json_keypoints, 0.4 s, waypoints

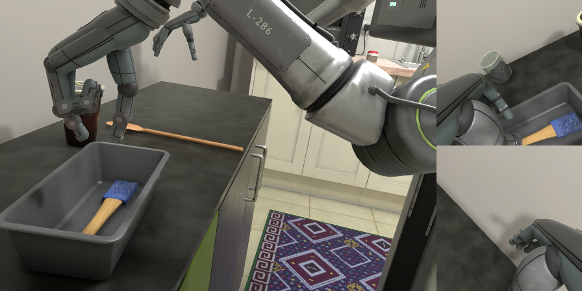R 688 -496 150, 0 0 -100, 100 0 0, 114, tips 18 -13 147, 25 124 148, 5 125 149, -15 125 145, -33 123 122. L 709 396 150, -8 -4 -100, -100 1 8, 15, tips 17 -33 148, 18 -79 149, 8 -52 89, -12 -47 78, -25 -47 71. Camera 574 866 317, -6 -94 -35, -99 2 11
{"right": {"points": [687.9, -495.5, 270.3, 620.5, -495.6, 150.5, 754.7, -495.5, 150.2], "thumb": [17.7, -12.6, 147.0], "index": [25.1, 124.1, 148.4], "middle": [4.7, 124.6, 149.1], "ring": [-14.9, 125.1, 144.7], "little": [-33.4, 122.9, 122.4]}, "left": {"points": [719.2, 400.2, 269.4, 691.9, 396.0, 151.3, 726.3, 395.7, 148.4], "thumb": [17.4, -33.0, 148.3], "index": [18.1, -78.6, 149.3], "middle": [7.7, -52.1, 88.5], "ring": [-11.6, -47.4, 78.4], "little": [-25.3, -46.5, 70.7]}}

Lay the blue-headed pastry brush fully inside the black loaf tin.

{"done": true}
